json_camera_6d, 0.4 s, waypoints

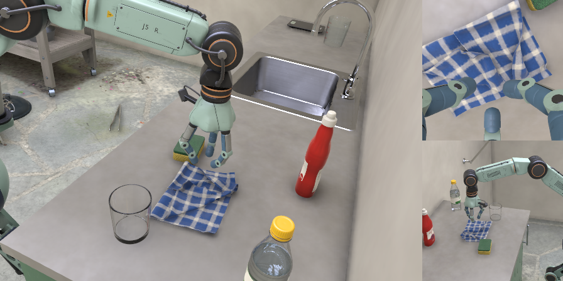R -9 36 747, -11 82 56, 95 -7 29, 31, tips 0 -28 147, 18 10 147, -19 11 147. Camera 1469, 11 -82 -56
{"arm": {"position": [-0.009, 0.036, 0.747], "rotation": [-0.279, -0.572, 0.771, 0.953, -0.069, 0.294], "gripper": 0.031, "thumb": [0.000, -0.028, 0.147], "index": [0.018, 0.010, 0.147], "middle": [-0.019, 0.011, 0.147]}}

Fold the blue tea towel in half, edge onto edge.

{"arm": {"position": [-0.011, 0.038, 0.747], "rotation": [-0.204, -0.576, 0.792, 0.972, -0.025, 0.232], "gripper": 0.034, "thumb": [0.000, -0.027, 0.147], "index": [0.023, 0.013, 0.146], "middle": [-0.023, 0.013, 0.146]}}
